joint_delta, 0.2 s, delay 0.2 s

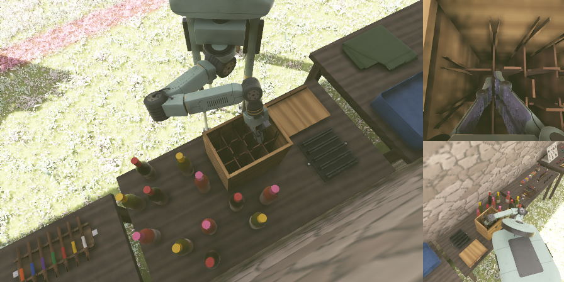R joints 41 97 -65 141 -88 90 67, 545 198 939, 34 23 -91, 57 -82 0, 3. Torso joints 613. Base. Camera 960 98 1860, -38 -10 -92, -12 99 -6

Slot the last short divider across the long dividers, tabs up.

R499501499501499500502530 B500500500
